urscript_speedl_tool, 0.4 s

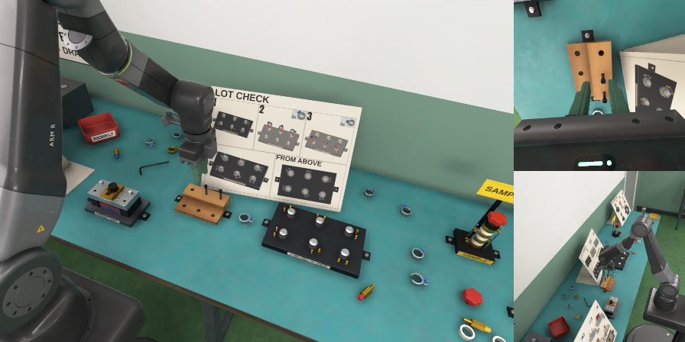R -119 603 634, -1 100 0, 35 1 94, 26. Base. Camera 716, 4 68 73, 100 -5 0

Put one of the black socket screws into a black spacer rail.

speedl(in_tool([-0.022, 0.011, 0.043, 0.00, 0.00, 0.00]), a=5)
rq_move(194)
set_base([0.000, 0.000, 0.000])
